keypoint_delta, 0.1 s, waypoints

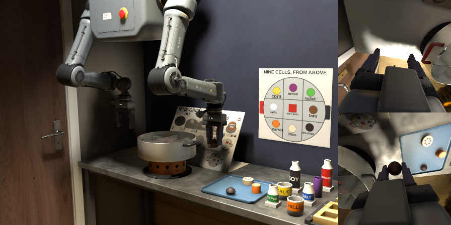R 186 371 1586, 0 100 1, 77 0 -64, 38. L -228 342 1880, 0 100 0, 74 0 -67, 80. Base. Camera 540, 0 15 99, 100 3 0

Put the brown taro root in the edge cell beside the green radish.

R420452537503501495497500502 L500500499500500502499499502 B500500500
